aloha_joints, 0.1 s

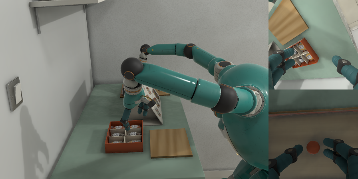R joints 115 91 -92 55 -67 70 -107, 617 -590 54, 35 4 -94, 7 -100 -1, 39, tips 0 -29 146, 12 27 147, -12 27 147. L joints 138 96 -89 70 -52 104 70, 512 418 215, 6 -43 -90, 54 77 -33, 72, tips 0 45 145, 12 -44 147, -12 -44 147. Torso joints 360. Base. Camera 379 1506 671, 11 -95 -30, -99 -10 -6
[2.402, 1.675, -1.553, 1.214, -0.902, 1.808, 1.218, 0.57, 0.000, 0.045, 0.145, 0.012, -0.044, 0.147, -0.012, -0.044, 0.147, 2.014, 1.595, -1.609, 0.956, -1.162, 1.218, -1.870, 0.31, 0.000, -0.029, 0.146, 0.012, 0.027, 0.147, -0.012, 0.027, 0.147, 0.360, 0.000, 0.000, 0.000]

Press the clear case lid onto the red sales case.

[2.404, 1.676, -1.552, 1.214, -0.902, 1.809, 1.219, 0.58, 0.000, 0.046, 0.145, 0.012, -0.044, 0.147, -0.012, -0.044, 0.147, 1.992, 1.597, -1.600, 0.964, -1.159, 1.201, -1.870, 0.31, 0.000, -0.029, 0.145, 0.012, 0.027, 0.147, -0.012, 0.027, 0.146, 0.359, 0.000, 0.000, 0.000]
